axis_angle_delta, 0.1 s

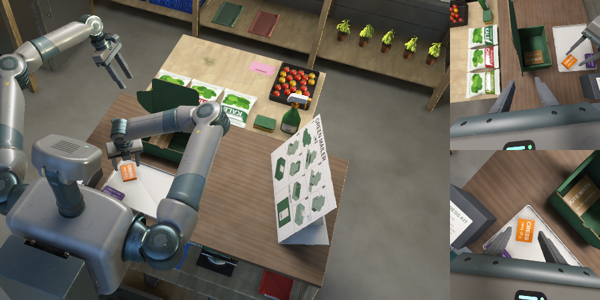R 497 111 66, 15 11 -98, 60 -80 0, 73. L 760 226 246, 0 -44 -90, -100 -2 1, 55. Base. Camera -430 -503 1529, 61 15 -78, 32 -95 7

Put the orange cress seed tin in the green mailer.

right position: 0.1 -0.1 -4.1; rotation: -0.42 0.81 0.41 0.1
left position: 0.0 0.0 0.0
base: 0.0 0.0 0.0
